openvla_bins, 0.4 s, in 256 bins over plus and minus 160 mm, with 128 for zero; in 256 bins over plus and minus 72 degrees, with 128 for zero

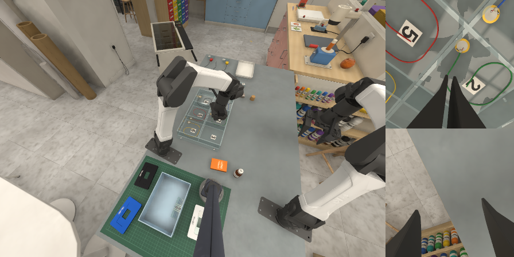R 528 45 582, -4 55 83, -85 -45 26, 75. L 117 -89 745, -10 54 84, 99 -5 15, 6. Camera 632, 0 -54 -84

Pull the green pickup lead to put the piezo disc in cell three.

128 128 128 128 128 128 255 128 139 144 128 128 129 51
